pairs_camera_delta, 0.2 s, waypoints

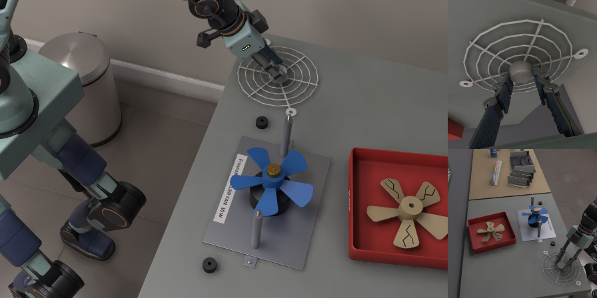R 116 -180 1335, 54 38 75, -22 -80 56, 38. Base. Camera 1018, 0 -58 -82

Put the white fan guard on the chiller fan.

position x=+0 y=-14 z=-20 rotation rx=+0.0 ry=+0.5 rz=+0.6 grip=-9 | base forward=+0 left=+0 turn_left=+0.0
